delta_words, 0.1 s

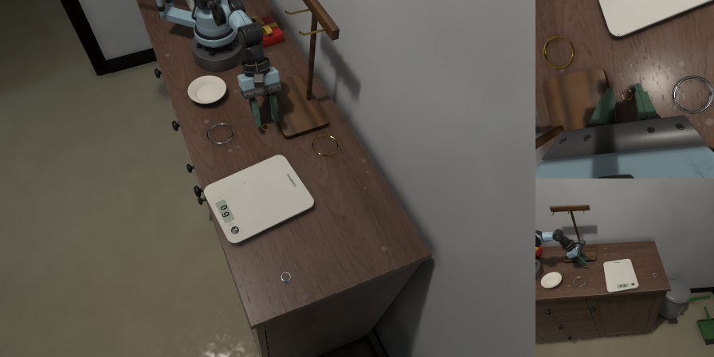R -29 816 718, 14 90 -42, -95 1 -31, 36. Camera 853, -3 84 55, 100 3 0

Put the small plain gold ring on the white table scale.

R down 2 near 1 tipaway 0
